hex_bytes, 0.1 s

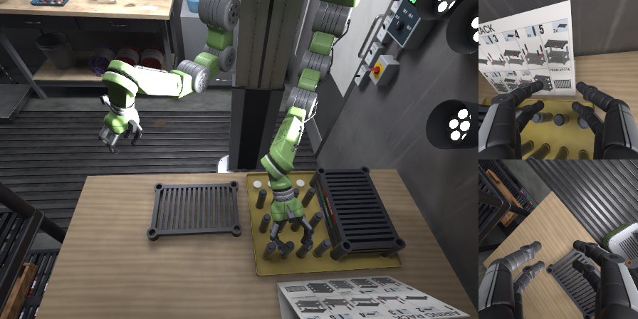R -345 621 533, -30 95 -2, 56 19 81, 49, tips 18 -34 147, 18 31 147, -18 31 147, -18 -31 147. L 211 716 243, 27 70 -66, -96 25 -13, 51, tips 18 35 147, 18 -31 147, -18 -31 147, -18 31 147. Base. Camera 947, 5 79 61, 100 -7 0

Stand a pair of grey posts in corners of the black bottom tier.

6E98067CF84880C719A5380081A7FF80081D80480081D8048007E38047D97B888781D8C180BA208008008008007CE8118007CE811800832811800800800
